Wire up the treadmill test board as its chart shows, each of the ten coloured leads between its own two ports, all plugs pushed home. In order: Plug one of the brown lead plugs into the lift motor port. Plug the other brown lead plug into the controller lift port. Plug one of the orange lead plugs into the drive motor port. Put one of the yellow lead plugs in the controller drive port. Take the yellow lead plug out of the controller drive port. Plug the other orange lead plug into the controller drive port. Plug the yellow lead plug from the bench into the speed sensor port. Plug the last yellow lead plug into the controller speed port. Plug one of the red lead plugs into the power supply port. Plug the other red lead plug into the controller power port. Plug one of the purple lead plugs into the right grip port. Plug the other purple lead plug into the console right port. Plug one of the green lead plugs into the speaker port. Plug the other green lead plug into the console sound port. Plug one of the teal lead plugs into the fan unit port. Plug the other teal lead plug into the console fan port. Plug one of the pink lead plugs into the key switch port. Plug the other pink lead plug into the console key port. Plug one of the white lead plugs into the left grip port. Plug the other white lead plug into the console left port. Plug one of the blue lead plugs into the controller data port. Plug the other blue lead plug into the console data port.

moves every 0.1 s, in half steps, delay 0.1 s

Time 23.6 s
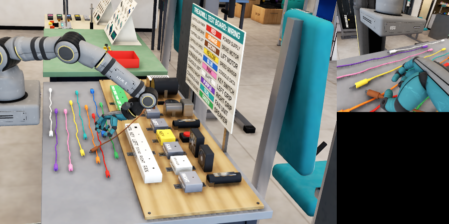C523 R453679605462581456424500565010t514523591i514556592m506536562e425603615

R500498500
hold
R497506493500508500500
R492516486501518498500
R484532473501536498500
R477544465502548497500
R476550463502548497500
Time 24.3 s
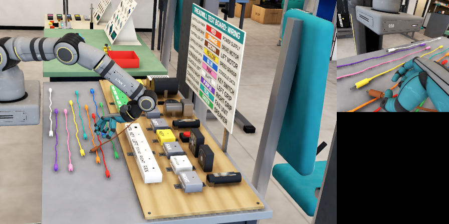C523 R453680604460581458428500569010t514523591i514556592m506536562e425605612

R477550469502538497500
R484540480501524498500
R489530491t500502500i500497500
R495520497t501505500i501495500
R498512499i501495500
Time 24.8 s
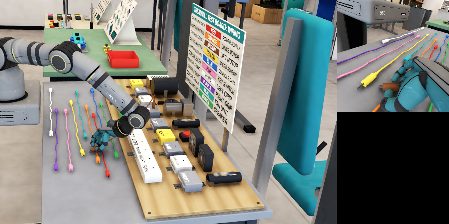C523 R448690598451582472450500587009t514523591i514555592m506536562e423610605

Ri501495500
Rt500499500i500499500
Rt500505497i501492496m500501500
Rt502514492i503484490m500500498
Rt503521487i505479485m500500497
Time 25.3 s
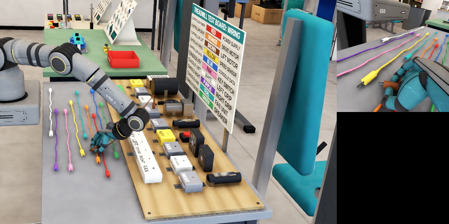C523 R448691598451583472451500587003t515527591i515550592m506536561e423611605

R500502500i504482487
Rt501516491i503486492m500500497
Rt501512494i502490495
Rt501510495i502491496m500500497
R500498500t501513493i502489494
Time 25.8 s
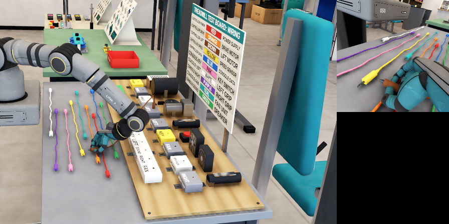C523 R448692598451583472450500587001t515528590i516547590m506536557e423611605

R500492500t501515492i502486492m500500498
R500480500t501516491m500501498
R500466500
R500452500i503485491
R500452500m500501499
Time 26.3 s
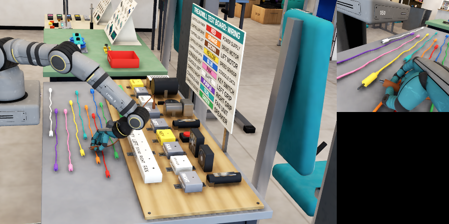C523 R448689598451583472450500587001t515528590i516547591m506537553e423609604

R500458500
R500474500
hold
hold
hold
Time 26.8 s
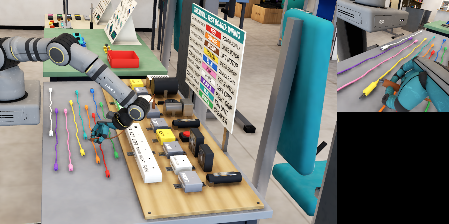C523 R447682598451583472450500587002t515528590i516547591m506538552e422603604

hold
hold
hold
R501500503
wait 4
R501486510500502496500
R502470523501508491500
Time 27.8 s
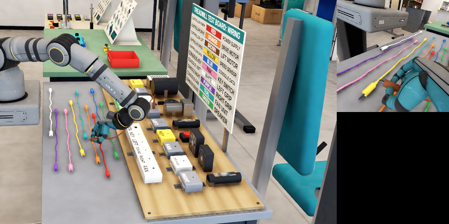C523 R448682598451583472450500587002t515528590i516547591m506538552e422603604

R505440545497516482500
R505418567496524472500
R507400590496530457500t502517490i503485490
R507394606495536447500t503519488i504483488
R509402621494536437500t503521487i504481487
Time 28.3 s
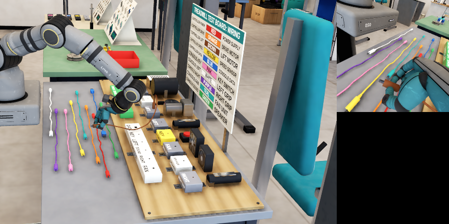C523 R449670608461589476461508592002t515528590i516547591m506538552e415585606

R513418633494536430500t503522486i504481486
R527438637495532429500
R541454637495530429500
R563466632499526431500
R580474628499522433500
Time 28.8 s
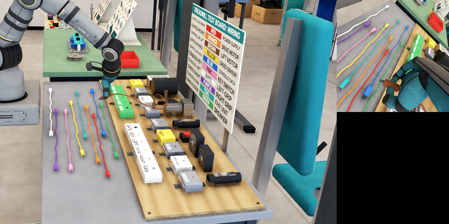C523 R453655632497597477489523597001t514529590i516547591m506538552e393560618

R589484629502520433500
R585496631502520433500
R566510639504524429500
R542522644505526425500
R503532641506528423500
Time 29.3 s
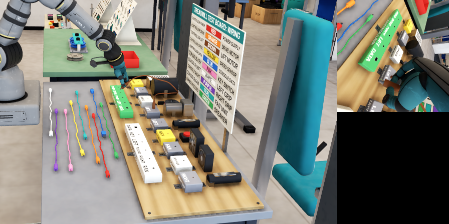C523 R471652662542587473519521596001t514528590i516547591m506538552e391558627

R471540633506528423500e553532569
R450550610505526432500
R448560590503524443500
R469570568501518461500
R496574552500510474500
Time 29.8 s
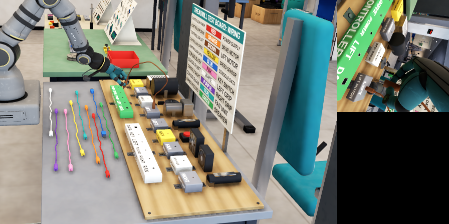C523 R468660688573559465543501590001t514528590i516547591m506538552e402565641

R516570531
R523560517
R517544506501500498500
R511528502
R504514500
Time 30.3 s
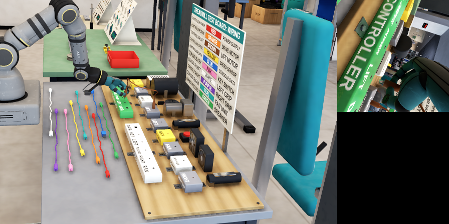C523 R470673695577551461547496588001t514528590i516547591m506538552e413580651

hold
hold
hold
hold
hold
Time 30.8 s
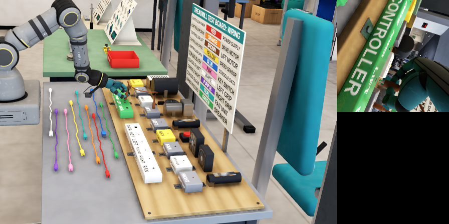C523 R470675695577551462547495588001t514528590i516547591m506538552e414581652

R499500497
hold
hold
R501498498
R501498498
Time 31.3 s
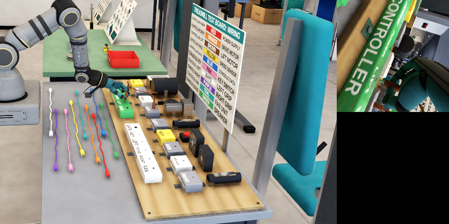C523 R470675695577551462547495588001t514528590i516547591m506538552e414581652

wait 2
R499502497500500504500
R498506496500500507500
R498510496
R497512498501500506500
R495512497
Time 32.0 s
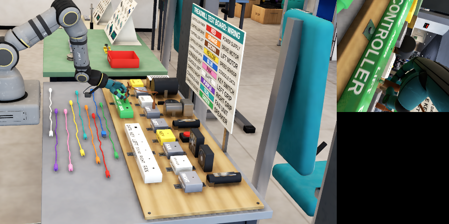C523 R470676695576553462547497588001t514528590i516547591m506538552e414581651

R494508498
hold
hold
Rt506521486
hold
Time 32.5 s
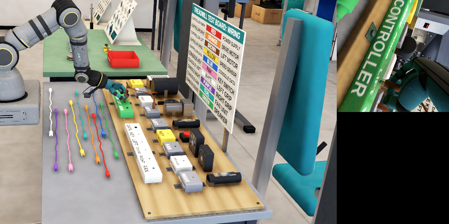C523 R469677695575554462547496588001t513529590i516547591m506538552e414581651

hold
R499500497
R501496498
R504492498500500500500
R504488498
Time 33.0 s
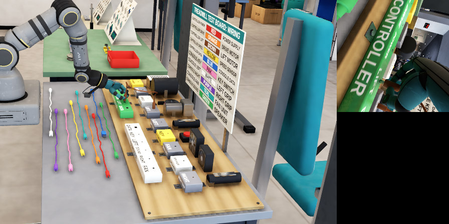C523 R469676695575554462547497588001t514529590i516547591m506538552e414581651

hold
R503492499
hold
hold
hold
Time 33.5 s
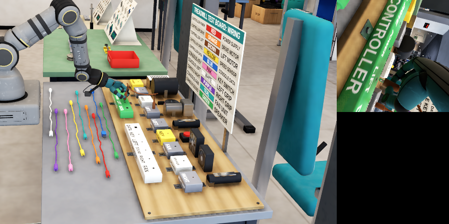C523 R469675695575554462547496588001t515528590i516547591m506538552e414580651

hold
hold
hold
R501502498494500494500
R501504498489500491500e507516511
R503508499489500488500
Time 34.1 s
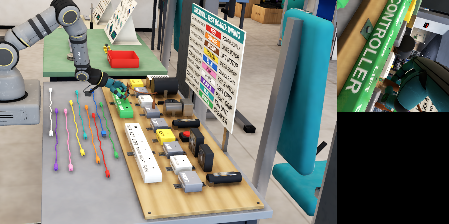C523 R470675695576552461547497588001t516528590i516547591m506538552e414580651

R500512500489500491500
R498512499
R495508497
R495506497
hold
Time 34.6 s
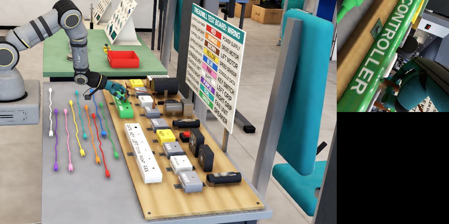C523 R470676695579546458547499588001t515529590i516547591m506538552e415583654

hold
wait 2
R497508498
R495516497
R495522497
R495526497
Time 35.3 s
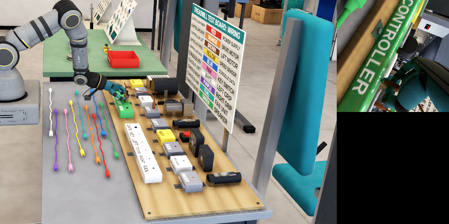C523 R469677695579545458547499588001t515529590i516547591m506538552e415584654

hold
R498516496
R499504497
R499500497
R499498497
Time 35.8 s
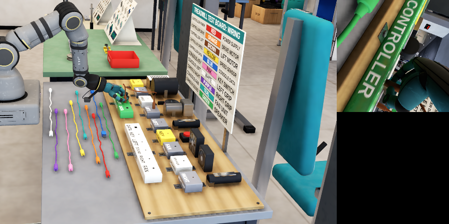C523 R469679695579546458547499588001t514529590i515547591m506538552e416586655

hold
hold
hold
R499498497t502511495i502489494
R498496499t499500500i500499500
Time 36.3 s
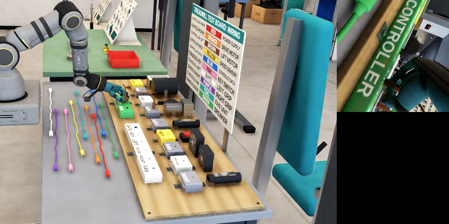C523 R469678695579546458547500588001t515529590i516547591m506538552e415585654

Rt500499500i500501500
R498496499t500499499
R492492502t500498499i500501499
R482486505t500498499i500502499
R461464506t499493501i499508499m500499504
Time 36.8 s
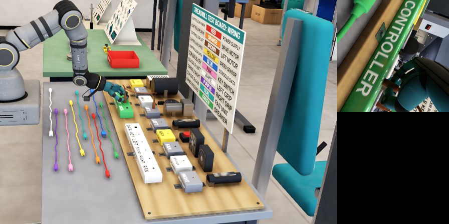C523 R468678695579546458547500588005t515526590i515550592m506538552e415584654

R442440506t499496501i499507500m500498506
R426410505m500499507e444424484
R423390510m500500505e428414476
R437378533m500500504e421418479
R455378557e424432485
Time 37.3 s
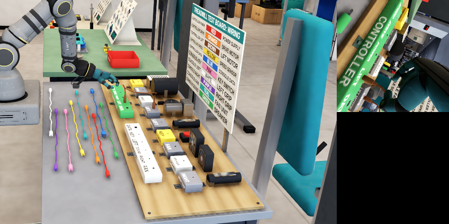C523 R457665696579546459547499588012t514522591i515557591m506536560e407573652

R473396566
R484422559
R491454537
hold
R501492503
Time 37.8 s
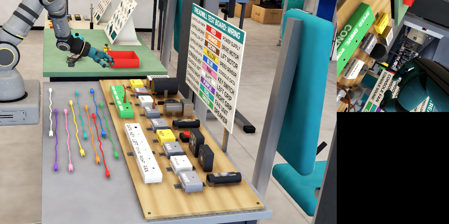C523 R450645708578546458547500588012t514522591i515557591m506536562e395563651

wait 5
R503500499
hold
hold
hold
R507498485500492504500
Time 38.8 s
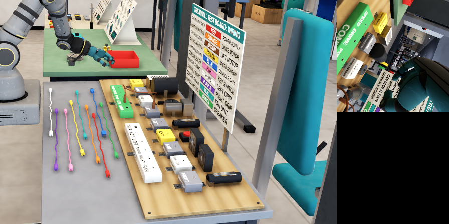C523 R450644708578546458547500588012t514522591i515557591m506536562e395563651

R515498472497484508500t500503499i500498499
R535496451493468519500t500501500i500499500
R554496433489456529500t500503499i500497499
R578496414482446540500t501505498i501495498m500500498
R590498398475444548500t501507497i501494497m500500497
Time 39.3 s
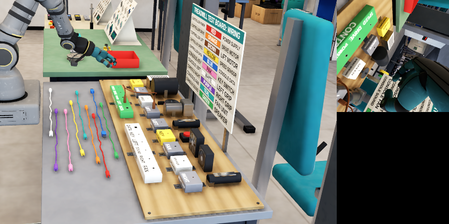C523 R455644703580551469533506594010t514523590i514556591m506536562e390558643

R589498381467446552500t500498501i500502502m500500501
R573496369463448555500
R540496357460454555500i499504502
R504496351460456555500
R470496349459460554500
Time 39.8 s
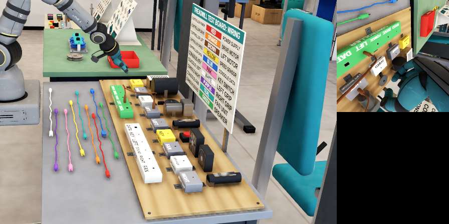C523 R470644683569570483494529595008t514524590i515555592m506536562e388556632

R445498350457462553500
R431500355457464553500
R425504361458462552500
R431508362458460552500
R441512361459458554500
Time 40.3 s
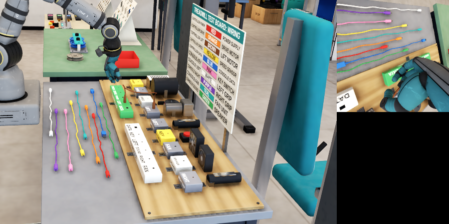C523 R460645648543587474450547573010t514523591i514556591m506536562e388556628

R459514358460454555500
R475516359461450558500
R488520365462448557500
R498528371462446557500
R502544388460444553500
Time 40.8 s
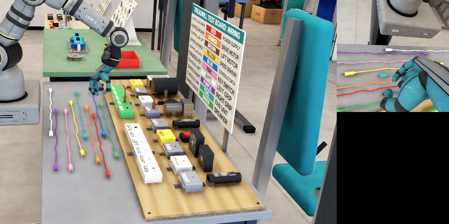C523 R451647618520589459415536538010t514523591i514556591m506536562e397561624

R501564404457442549500
R502590426456440541500
R500610443458442533500
R501620458463450524500
R498620466472462515500
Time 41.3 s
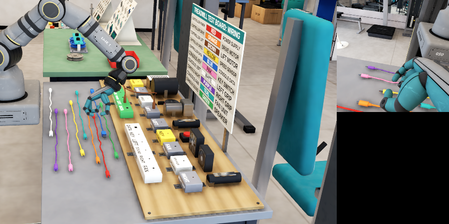C523 R451661597511579439401509493010t514523591i514556591m506536562e412573624

R500600474481474507500
R499576483
R501544491
R499522497
hold
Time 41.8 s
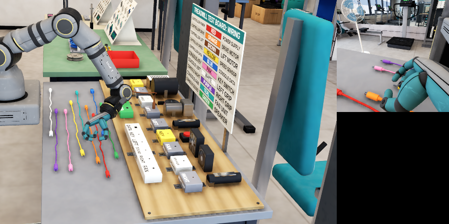C523 R451679591518571431403500475010t514523591i514556591m506536562e421586626

hold
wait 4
R499500502
hold
hold
hold
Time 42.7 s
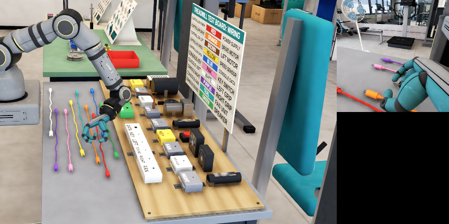C523 R451680591518571432403500474010t514523591i514556591m506536562e421586627

hold
R502506489
R507516478
R513530461
R518540450
R518546450
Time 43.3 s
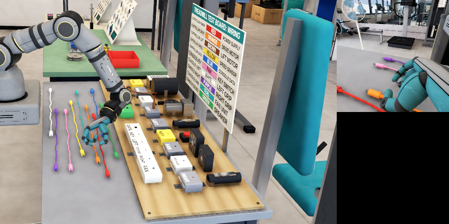C523 R451682590518571432403500474010t514523591i514556591m506536562e422588626

R515544457500500500500
R509536470
R506526480t500503500i500497500
R504516490t500505500i500495500
R500510496
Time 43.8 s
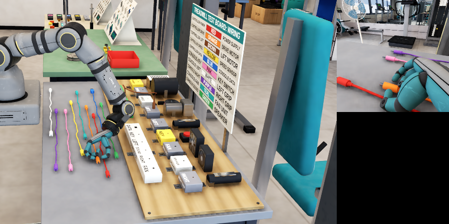C523 R454690581518571431403500475010t514523591i514556591m506536562e425597622

Ri500495500
Ri500495500
Rt500497500i500499500
Rt501506496i502492495m499501500
Rt502516491i504484490m499501498
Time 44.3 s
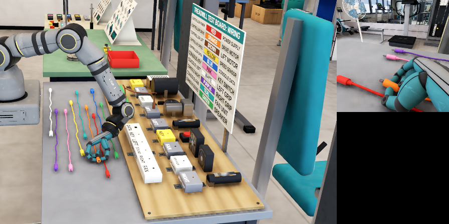C523 R454692580518571432403500475003t515527591i515550592m506536561e425597622

Rt503522487i505480486m500500497
hold
Rm500500498
Rm500500497
Rt502519489i504482488
